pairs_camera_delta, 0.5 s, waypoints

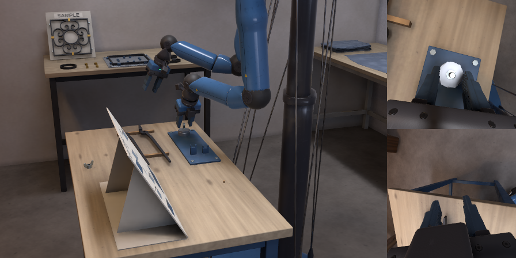R -196 -183 2255, -40 84 37, 82 16 54, 40. L -38 -25 2091, -17 69 71, 94 -12 33, 40. Base. Camera 747, 0 -94 -34

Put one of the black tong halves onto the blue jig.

R: position x=+0 y=+0 z=+0 | L: position x=-62 y=-22 z=-43 rotation rx=-3.2 ry=-1.7 rz=+1.4 | base forward=+0 left=+0 turn_left=+0.0
